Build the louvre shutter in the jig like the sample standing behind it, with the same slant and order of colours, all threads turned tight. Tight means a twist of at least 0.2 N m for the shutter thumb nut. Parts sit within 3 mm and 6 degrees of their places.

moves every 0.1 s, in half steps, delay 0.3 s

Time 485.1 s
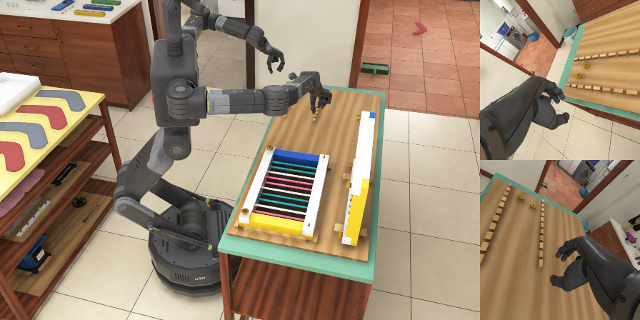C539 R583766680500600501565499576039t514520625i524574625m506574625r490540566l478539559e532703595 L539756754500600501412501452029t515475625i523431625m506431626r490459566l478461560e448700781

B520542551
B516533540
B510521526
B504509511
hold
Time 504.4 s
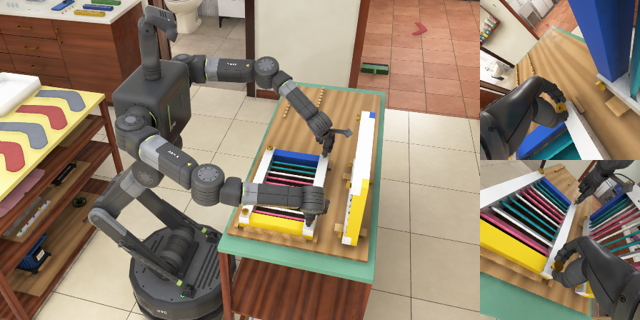C539 R555769507500600500531500595019t515531624i523564625m506564625r490543556l478542551e475711489 L583769599500600500460500408019t515471624i523439625m507435625r490458560l478460554e523699634

R500502504 L496502505
R500504504 L495504507
R499506504 L496504505
R497510503 L497506503
R497510503 L497508501e499502491
R499506502 L499510502
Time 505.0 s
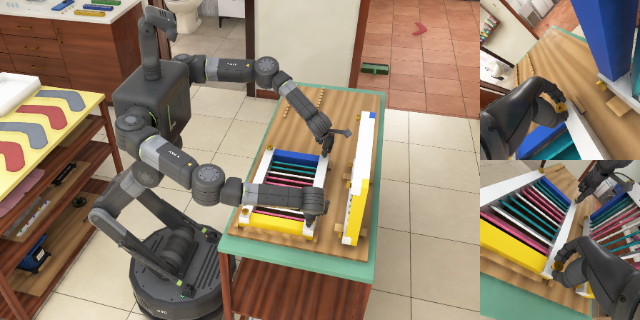C539 R555770507500600500531500595019t515531624i523564625m506564625r490543556l478542551e475711489 L582770599500600500460500408019t515471624i523439625m507435625r490458560l478460554e524699635

R499500502 L499510502t501494499
Lt500495499
L499502504
Lt500494499
Lt500493499i500501500
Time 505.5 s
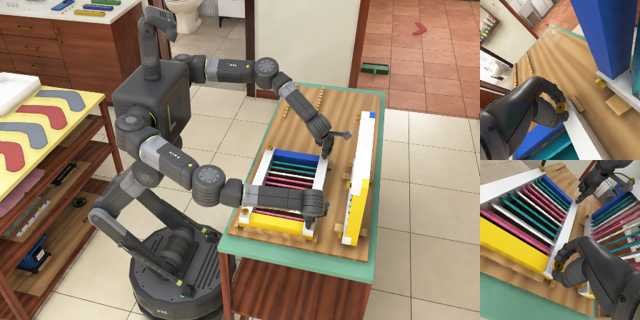C539 R555772507500600500531500595019t515531624i523565625m506564624r490543556l478542551e475713490 L582772599500600500460500409019t516472625i523438625m507436625r490458560l478460554e523700634

Lt500491498r499500499l500499499
Lm499504499
Lr500499498l500499498
Lt500492498i500501499
hold
Lt500493498m500503499
Lt500492498
Rt501507498i500496499m500497499 Lt500496499m500502499
Rt499500500i500499500m500499500 Lt500500501m500501500
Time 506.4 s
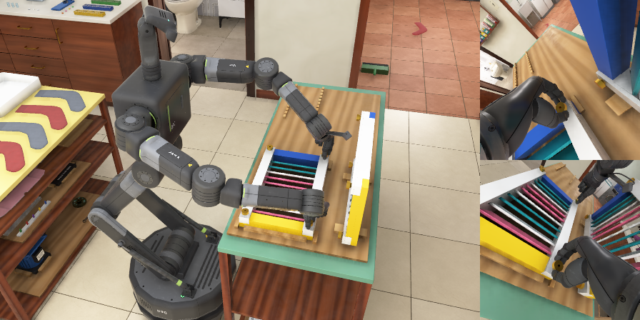C539 R555772507500600500531500595019t516531624i523565625m506564625r490543556l478542551e475713490 L582772599500600500460500409018t516472624i523439624m506436625r490457558l478459552e523700634

Rt500499500i500501500m500501500 Lt500501500i500499500m500499500
Rt500498500i499502500m500502500 Lt500501500i500498500m500498500
Rt500498500i500502500m500503500 Lt500501499i500497500m500497500
Rt500498500i500503500m500503500 Lt500502499i500496500m500497500
Rt500495500i500505500m500504500r500498503l500499503 Lt499505500i500493501m500495501r500502503l500501502
R497498503i500504500r500499503 Li500493501m500496500r500502504l501502503
Rt500496500i500502500r500498506l501498506 Lt499502500m500497500r500500504l501502503
Rr500500504l500499504 Lr500500504l501502503
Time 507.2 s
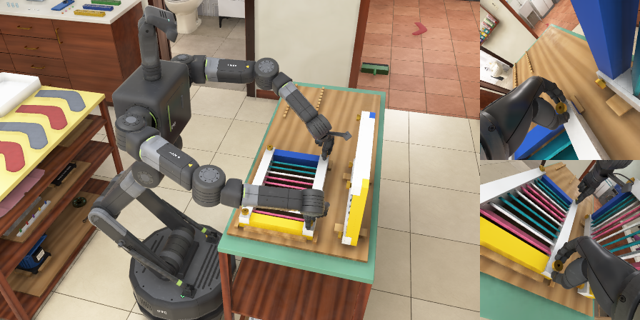C539 R555772507500600500531500595026t515527624i523568625m506568625r490543556l478542551e475713490 L582773599500600500460500408025t516475624i523436624m506433625r490457558l478459552e523700634

Rm500501501r500499503l500500503
Rr500500502l500500502 Ll500500502
Rr500500502 Lr500500502
Rr500500502 Li500499500l500500501
Rr500500502l501500501 Ll500500502
Rt500503500i500497500m500497500r500499502l501499502 L497498501500502500500t500497500i500502500m500502500r500501501l500499502
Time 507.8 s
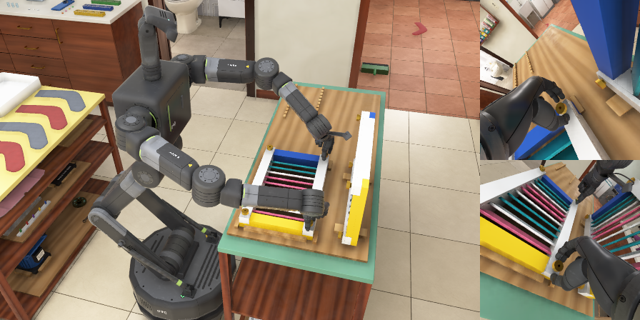C539 R555772507500600500531500595034t515523624i523571625m506571626r490541564l478540558e475713490 L582773599500600500460500408033t515477624i523430625m506429625r490459564l479462558e523700634

R497494501500506500500t500505500i500495500m500494500 L494496500500506500500t500495500i500504500m500505500
R497492501500512500500 L489494500500512500500i500504500
R496492500500514500500t500504500i500495500m500494500 L491494501500514500500t500496500i500504500m500505500
R495494502500516500500t500504500i500495500m500495500 L496496500500516500500t500496500i500504500m500505500
R497496503500516500500m500499499 L497496501500516500500i500504500
R497498501500520500500t500504499i500498499m500496498l500500499 L497496501500520500500t500495499i500502500m500502499
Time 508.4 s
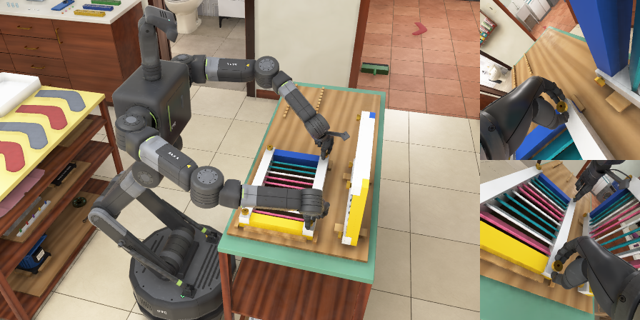C539 R555772507500600500535500594024t515527624i523567625m506566626r490540566l479539560e474713488 L581772599500600500455500411024t515473624i523433625m506434625r490460566l478461560e524699636

R498498499500544500500t501514496i499494498m500492496r500500497l500500498e466488466 L497498501500544500500t501483494i499507497m500507496r500500498l501500498
R498498499500572500500t502515495i499494498m500491497l501500497e453468450 L499498502500572500500t502473490i498512496m500512494r500500497
R498496499500584500500t502515495i499493498r500500497 L499496502499584497500t502476491l501500497
R497496501501578498500t502516495i499491497m499490496r500500497l501501497 L499496502499576497500t501476491i499512496m500512495r500500497e495476569
R499496502501570498500t502517494i499490497m499489495r500500497 L499496502500568500500r500500497l500500497
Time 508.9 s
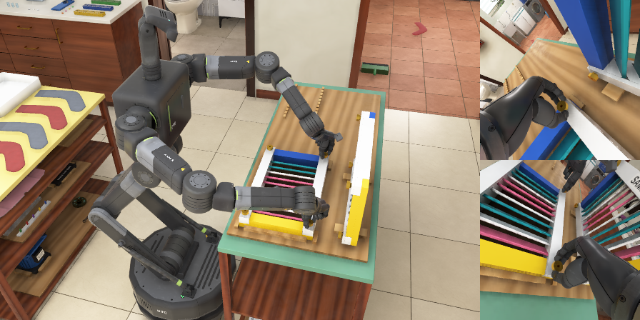C539 R555772507500600500558500582020t515530624i524564625m507564625r490540565l479539559e469712482 L581772599500600500434500425018t516470624i523436625m506437625r490460565l479461559e524697641

R499496502501566498500t502518494m499488495r500500497l501500498 L499496502500566500500t500478492i499511497m500511496
R497496501500564500500m500489496r500500497l500500498 L499496502500564500500t500479492i498509497m499510496r500500497l500500498
R497496501502564501500t503519494l500500498e507474505 L499496502498564499500t500480493l500499498
R499498502502564501500e505506504 L500496500498562499500t500482494i498508498m500509497r500500497l500499498e490494543
R499498502500566500500t503517494m499490496r500501498l500501498e505532504 L499496502500562500500m500508497r499499498l500499498
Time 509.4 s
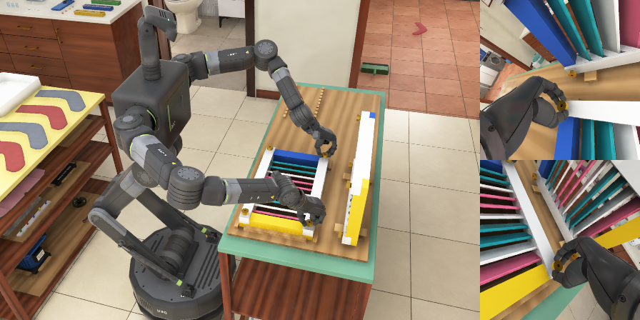C539 R555772507500600500595500532018t515531624i524564625m506563625r490540560l479539555e462701475 L581772599500600501402500479017t516469624i524437625m506437625r491460561l479460555e523692658

R500496500500570500500e513542511 L500496500500568500500t500483495l500499498
R500496500500574500500 L498498499500572500500t499484495i499508498r500499499e492494527
R498496499500574500500t503516495i498492498m500491497r500501499l500501499 L497498501500572500500t499485495i499507498m500507497r500499499
R498496499498568499500t502513496i498493498m500493497 L497498501500568500500i499506498l500499499
R498496499500562500500t502514496r499501499l500501499 L498496499498562499500t499486496r500499499
